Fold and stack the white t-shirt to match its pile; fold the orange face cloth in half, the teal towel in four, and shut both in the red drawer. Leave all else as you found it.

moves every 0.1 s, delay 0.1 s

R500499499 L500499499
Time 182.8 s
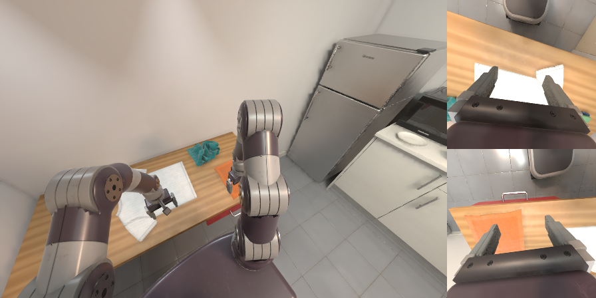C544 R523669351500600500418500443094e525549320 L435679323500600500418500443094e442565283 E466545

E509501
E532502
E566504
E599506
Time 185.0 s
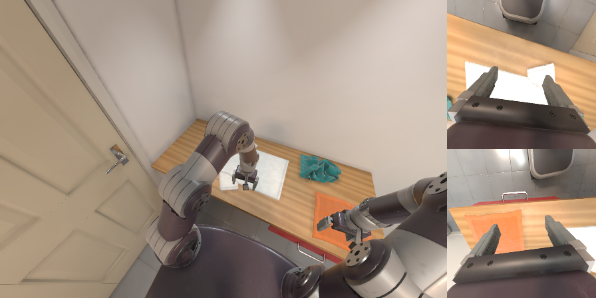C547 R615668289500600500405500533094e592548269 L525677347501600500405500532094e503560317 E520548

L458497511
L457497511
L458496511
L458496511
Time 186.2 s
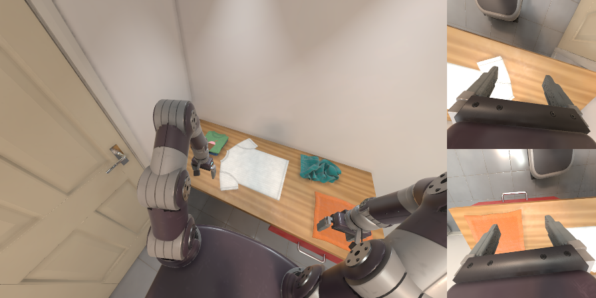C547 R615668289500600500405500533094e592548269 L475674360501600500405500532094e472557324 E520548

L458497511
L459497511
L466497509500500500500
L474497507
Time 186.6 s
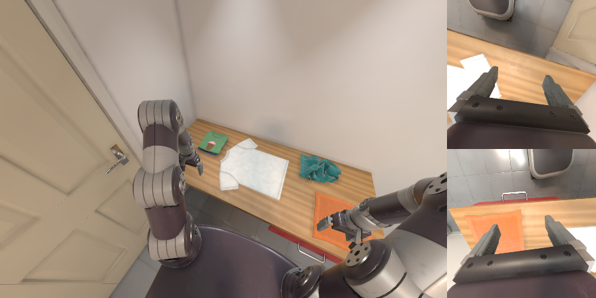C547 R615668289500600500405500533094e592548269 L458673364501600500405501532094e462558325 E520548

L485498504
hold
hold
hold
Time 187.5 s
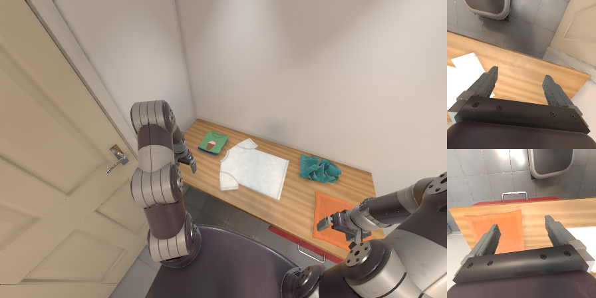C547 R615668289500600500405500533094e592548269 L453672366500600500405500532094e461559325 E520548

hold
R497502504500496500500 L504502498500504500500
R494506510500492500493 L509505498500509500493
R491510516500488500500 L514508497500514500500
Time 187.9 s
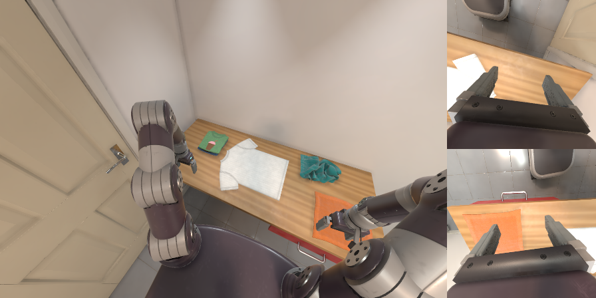C547 R614669291500600500404500527090e592549271 L454673366500600500408500538090e462559326 E520548

R489512520500485500492 L518510497500517500492
R487512521501484500500 L519511496500518500500
R487512521501484500496 L519511496500519500496
R488512521501483500500 L519510496500519500500
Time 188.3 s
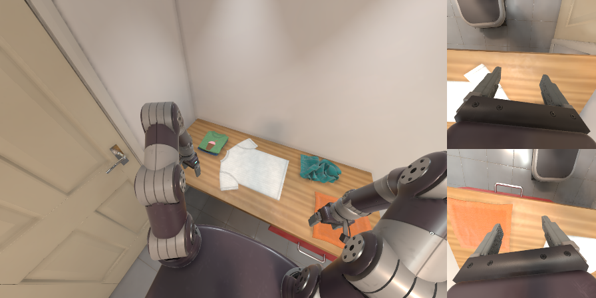C547 R609674300500600500400500505078e591553279 L462678364500600500421500561078e466561328 E520548

R488512521500483500495 L519510496500519500495
R488513522500483500500 L519511497500518499500
R487513522501484500496 L519511497500518499496
R487513522501484501500 L519511497500518500500
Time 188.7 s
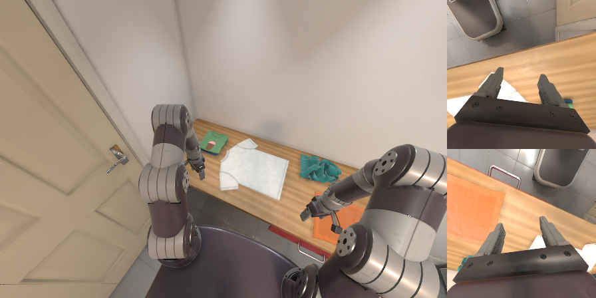C547 R604680309501600500402501481069e589558287 L470683364500600499440500580069e471564330 E520548

R488512521501484501495 L519511496501519500495
R488512521501483500500 L520511496501519499500
R488512521501483500495 L520510497500519499495
R487513522500484500500 L519510497500518500500
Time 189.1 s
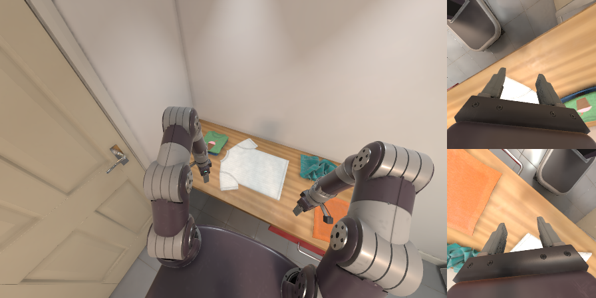C547 R598686320500600500411500455059e587564295 L480688363500600500468500595059e476568332 E520548

R488513522500484500496 L519511497500518500496
R488512522501484500500 L519511497500519500500
R488512521501484500496 L519511496500519499496
R488512521501483500500 L519510496500518499500
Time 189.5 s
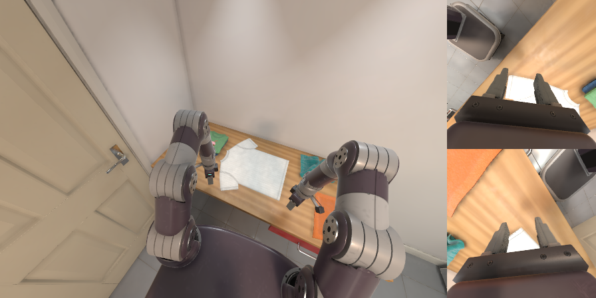C547 R592692329501600500424500435051e583570302 L488693362500600499495501600051e482572334 E520548

R488512522500483500495 L519510497500518500495
R487512522500484500500 L519511497500519500500
R487513521501484501495 L519511497500519499495
R488512522501484501500 L519511496500518499500
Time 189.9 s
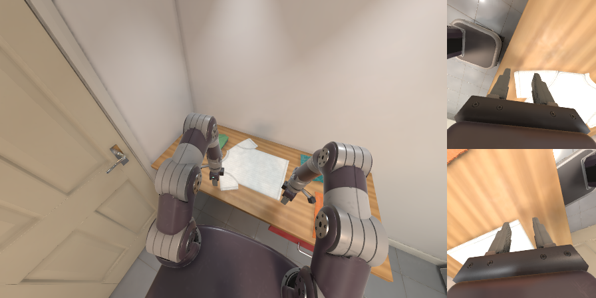C547 R588697338500600500440500420041e579577308 L495698361499600499519501598041e488576335 E520548

R489512521501484500500 L518510497501518500500
R490510517501487500500 L515508497501515500500
R492507513501490500500 L512506497500511499500
R496503507500494500500 L507503498500506499500
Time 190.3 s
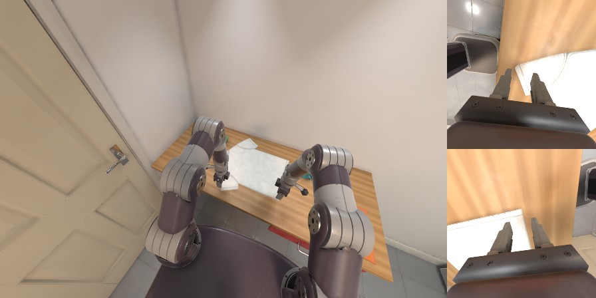C547 R583702345500600500457500410041e576583312 L502702360499600500540501592041e494580335 E520548

R499500502500498500497 L502500499500503500497
R500499499
hold
hold
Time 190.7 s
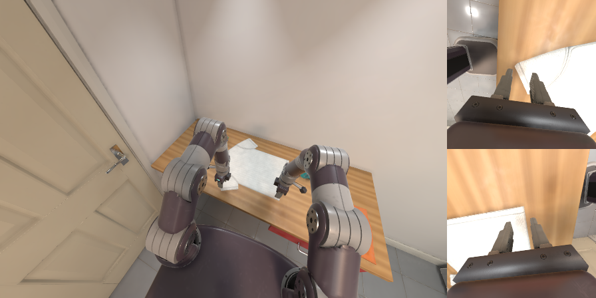C547 R583702346500600500458500409038e576584312 L503702360499600500542501591038e494580336 E520548

hold
hold
hold
R499498498
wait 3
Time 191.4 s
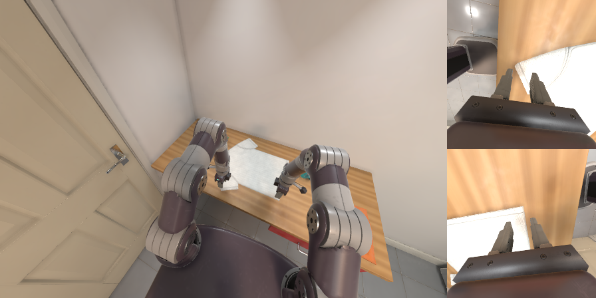C547 R583702346500600500458500409038e575584312 L503702360499600500542501591038e494580336 E520548

hold
R500499498 L499499498 B501500500
R499499497 L499499497 B502501499
R499499496 L499499495500499500500 B504501498
R499499495 L498500494 B505502498
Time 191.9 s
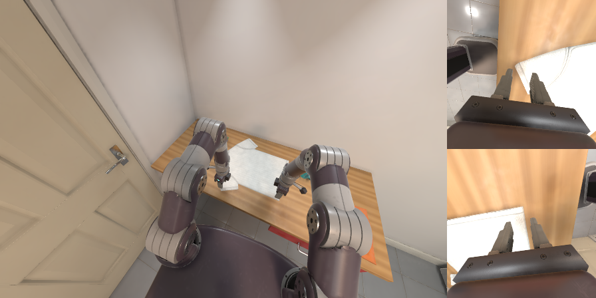C547 R583702345500600500458500409038e575583312 L502702359499600500542501591038e494580336 E520548

R498499494500499500500 L498500493 B506502498
R498500493 L497499491 B507503497
R497499492 L497499490500499500500 B509503497
R497499491 L497499489 B510503497
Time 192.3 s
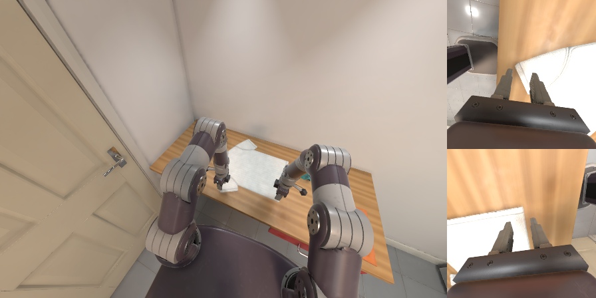C547 R582702342500600500459500409038e575582311 L501702356499600500541501591038e494579334 E520548

R497499490500499500500 L497499488 B510503496
R497500489 L497499487500499500500 B511504495
R497499489501499500500 L496499485 B512504495
R496499487500499500500 L495499486 B513504496
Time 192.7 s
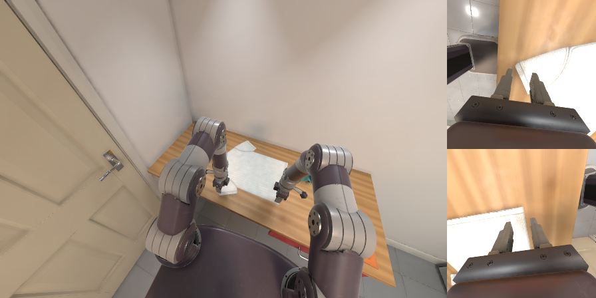C547 R581702338500600500460500408038e575581310 L500702351499600500540501592038e494578333 E520548

R496499487500499500500 L495500485500499500500 B514504495
R496499487500499500500 L496500484 B515505494
R496499486500499500500 L496499483500499500500 B515505494
R496499486500499500500 L495499482500499500500 B515505495
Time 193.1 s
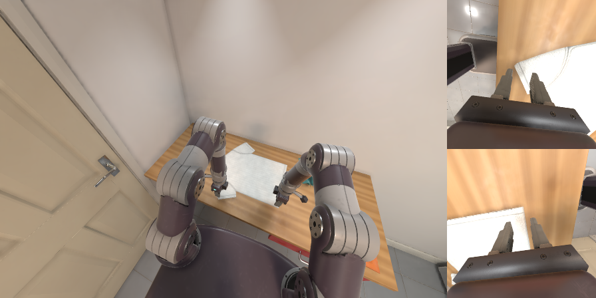C547 R579702332500600500462500408038e574579308 L498702343500600500538500592038e494576331 E520548

R496499485500499500500 L495499482500499500500 B516505494
R496499484500499500500 L495499481500498500500 B516506494
R496499485500498500500e499498499 L496499482e497500487 B516506494
R496499485e499498501 L496499481500499500500e496500482 B517506494
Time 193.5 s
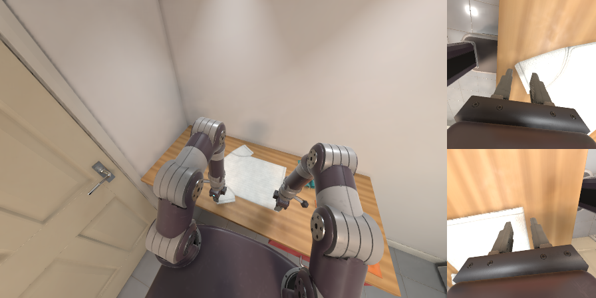C547 R578701327500600501463501407038e574577308 L497702337500600500537500593038e493575328 E520548

R496499484e500498502 L495499480500499500500e496500482 B517505493
R497499485500499500500e500498502 L495499481e496500484 B517505493
R497500485e500499502 L496500482500499500500e496501484 B516505494
R496500485500499500500e500499502 L496500482500498500500e496501483 B516506494
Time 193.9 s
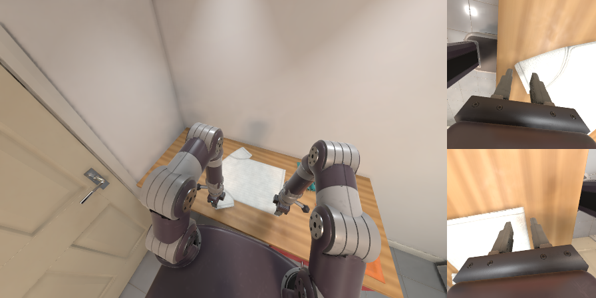C547 R576701321500600500465500406038e574575308 L495701329500600500535500594038e491575321 E520548

R496499486500498500500e500499502 L496499482e497500484 B516505494
R496499485e501499501 L496499482e497500485 B515505494
R497499486e501499500 L496499483500499501500e497500485 B515505495
R497499486500499500500 L497499483e497501486 B514505495
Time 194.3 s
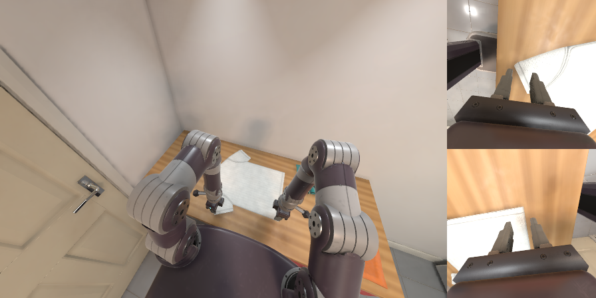C547 R575702315500600500467500406038e574575308 L493702322500600500533500594038e490576313 E520548

R497499488e499499499 L497499484500499500500e497500487 B514505495
R497500488e500500501 L497500486500499500500e497501488 B512504495
R498499489500499500500 L497500487e497500489 B512504495
R498500489e500500500 L497500487e498500490 B511503496
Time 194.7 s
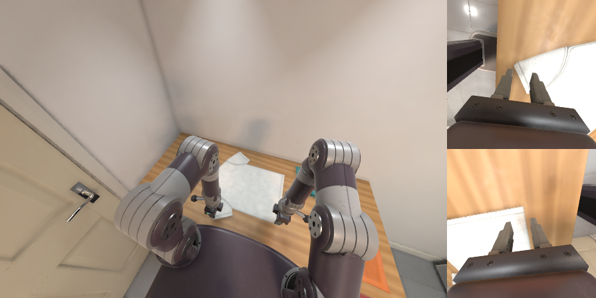C547 R574701311500600500468500405038e574574308 L493702317500600500532500595038e489575308 E520548

R498500490500499500500e500501501 L498499488500499501500e498500490 B510503496
R498499492 L498499490e498500491 B509503497
R498499492 L498499490500499500500 B508503497
R498499493 L498499491 B507502498
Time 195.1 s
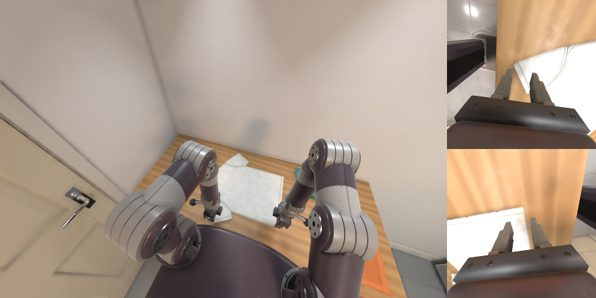C547 R573701307500600500469500405038e573574308 L492701312500600500531500595038e488575304 E520548

R499499494500499500500 L499499494 B505502498
R500500495e501500501 L499500494e499501495 B504502498
L499500495 B503501499
R499499498
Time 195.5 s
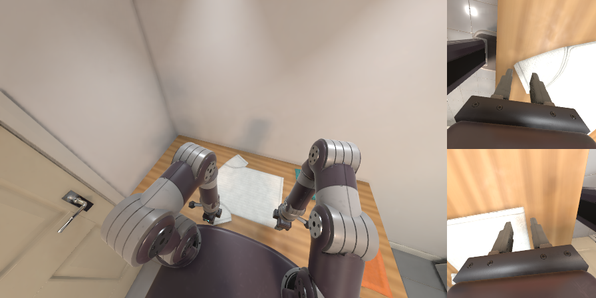C547 R573701306500600500470500405038e574575309 L492702310500600500531500595038e488575302 E520548

hold
hold
R500504500 L501504500500501500500
R501509501500500500497 L501509501500503500497e507508511
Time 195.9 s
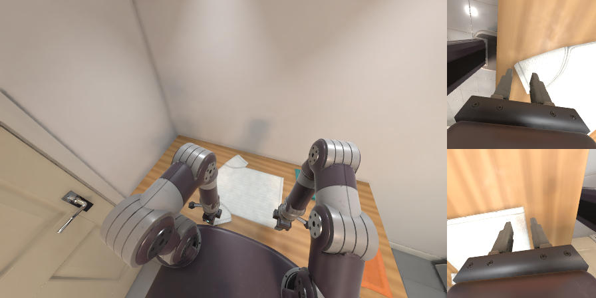C547 R573702306500600500469500405038e574575309 L492702310500600500531500595038e488576303 E520548

R502514503 L502513502500505500500e511513517
R503517504500501500500 L503516503501505500500
R503519503 L503518503501506500500e512518518
R502518502500501500497 L503518502500506500497
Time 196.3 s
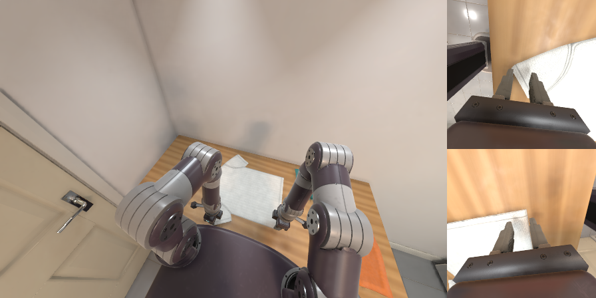C547 R574709307500600500469500405035e575582312 L493709312500600500538500592035e492582310 E520548

R501515502 L502515502500505500500
R501511502 L502511501501504499500
R501505501 L501505500
R500501499 L500501500
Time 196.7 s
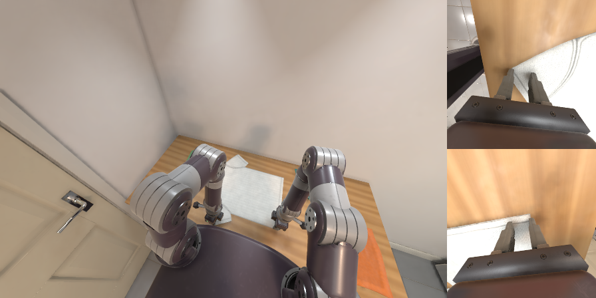C547 R575714308500600500468500405032e576587314 L494714312500600500544500590032e494587313 E520548

hold
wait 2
R500500500 L500500499
R500501500 L500501499
R500502499 L500502499
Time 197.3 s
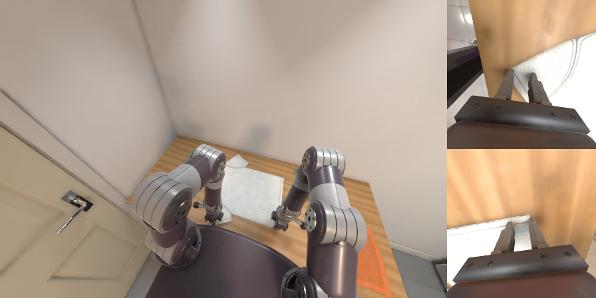C547 R575714308500600500468500405032e576588314 L494714312500600500544500590032e494588313 E520548

R499502499 L500502499
R499502499
L499501499
R500501499 L499502499
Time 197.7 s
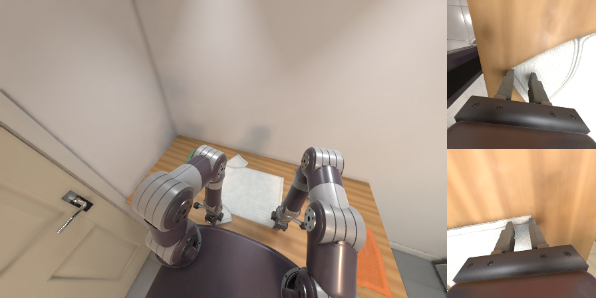C547 R575715308500600500468500405032e576589314 L494715312500600500544500590032e494588313 E520548

R500502499 L500502499
L500502499
R500502499500500500495 L500502499500500500495
R500501500 L500501500
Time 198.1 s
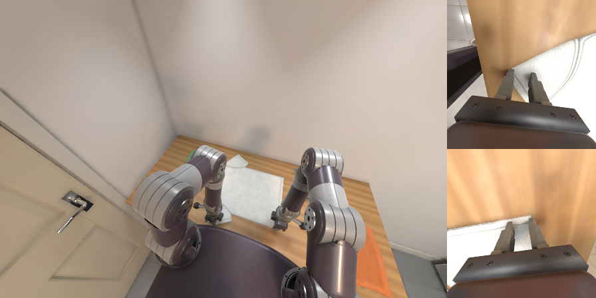C547 R575716309500600500468500405032e576589315 L494716313500600500544499590032e494589314 E520548

R500501500500500500494 L500501501500500500490
R500502500 L501502501
R500502501500500500495 L501501501500500500496
R501501501 L501501502
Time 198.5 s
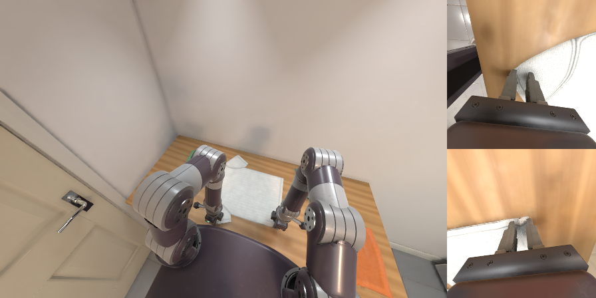C547 R575716309500600501468501405018e576589315 L494715313500600500543500590018e494589314 E520548

R501501501499500501496 L501501502500500500495
R501502502 L501501503
R501502502500500500496 L501501502500500500496
R501501502 L501502502
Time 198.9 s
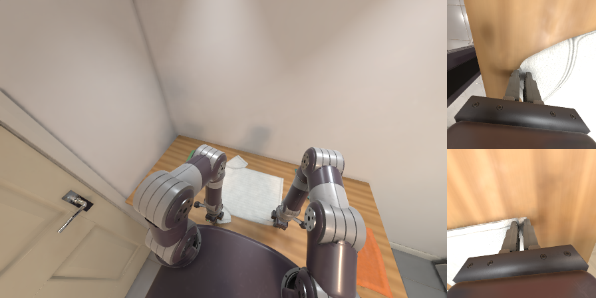C547 R576716310500600500468500405010e576589315 L495715314500600500543500590009e494589314 E520548

R500501502500500500497 L501501501500500500497
R501502502 L501501502
R501502502 L501502501501500500495
R501501502 L501501502
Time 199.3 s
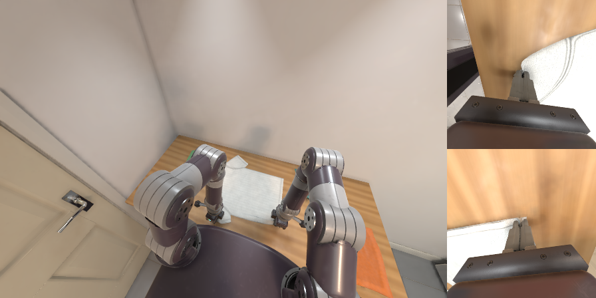C547 R576716311500600500468500405005e576589315 L495715315500600500543500590002e494589314 E520548

L501501502
R500502501
hold
L500502500
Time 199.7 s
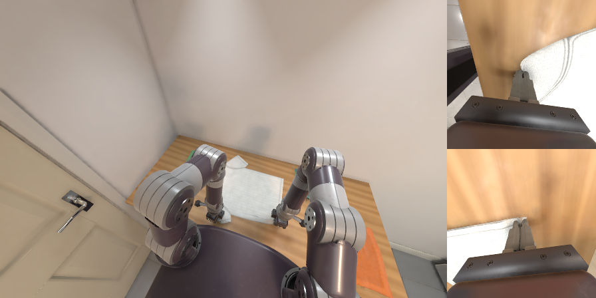C547 R576716311500600500468500405005e576589315 L495715315500600500543499590002e494589315 E520548

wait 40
L500501500
R500500501 L500495500499499501500
R500497501499500501500 L501488501
R500494501497500501500e501498498 L502479504499498501500e500480501
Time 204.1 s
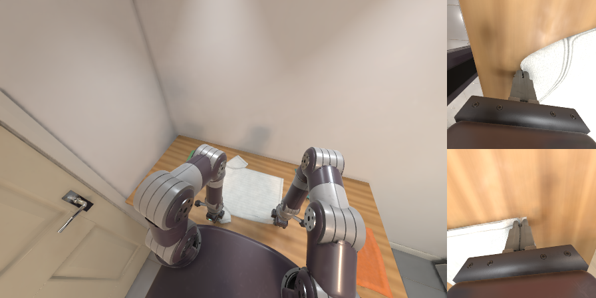C547 R576715311500600500468500405005e576588314 L495714315500600500543500590002e494586314 E520548

R501491502496500501500 L503473507499498501500
R501489504497500502500 L504472511498498501500
R502490504497500501500 L505473515498497501500
R505491504496500500500 L507474519498497501500
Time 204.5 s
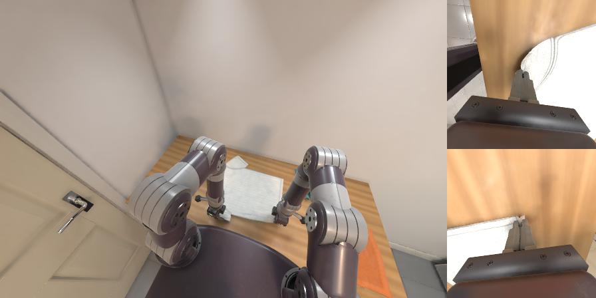C547 R576712313498600495468494405005e577585314 L496704319499600498540503592002e493576314 E520548

R504492506496500501500 L508476521498498501500
R501493507497500502500 L508481521498498501500
R500495506497500503500 L507486520499498501500
R502495506 L506488519499498501500
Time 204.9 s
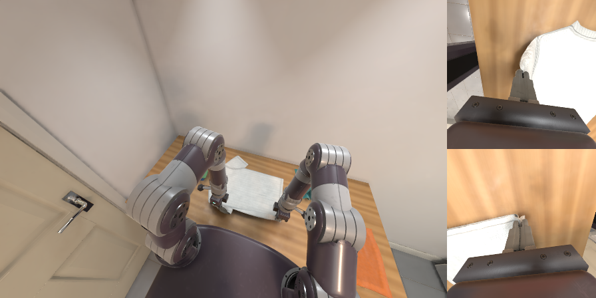C547 R577709315497599490468489406005e577583313 L500695328498600495537505593002e492570314 E520548

R503495507497500501500 L508488523499498501500
R503495509497500501500 L510489528499498501500
R503496510496500501500 L512491532499497500500
R504497510496500501500 L512494534498497500500
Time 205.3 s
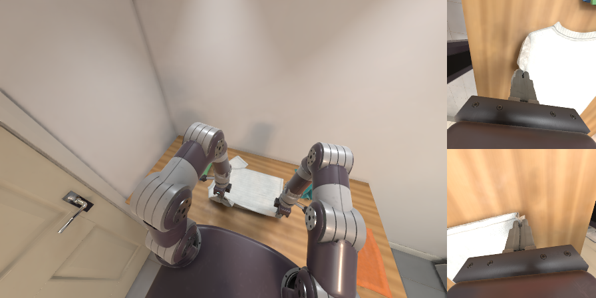C547 R578707319495599485469484406005e578583313 L503690339497600493534508594002e493570318 E520548

R504498511496501501500 L512497534498497501500
R504499511497500501500 L512500534499498501500
R504500510497500501500 L512504533499498501500
R504501510497500501500 L512507532499497501500
